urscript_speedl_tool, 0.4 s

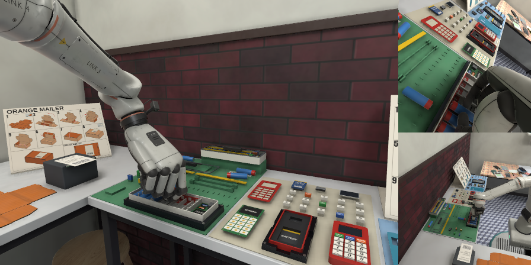R -109 288 589, -16 98 13, 83 21 -52, 3, tips 25 49 155, 25 83 157, 9 64 89, -14 61 80, -31 59 72. Base. Camera 309, -1 20 98, 100 3 0

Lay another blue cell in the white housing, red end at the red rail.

speedl(in_tool([0.001, 0.002, 0.005, 0.00, 0.00, 0.00]), a=5)
rq_move(246)
set_thumb([-0.002, -0.022, 0.007])
set_index([-0.003, 0.021, 0.008])
set_middle([0.000, 0.000, 0.000])
set_ring([0.000, 0.000, 0.000])
set_little([0.000, 0.000, 0.000])
set_base([0.000, 0.000, 0.000])
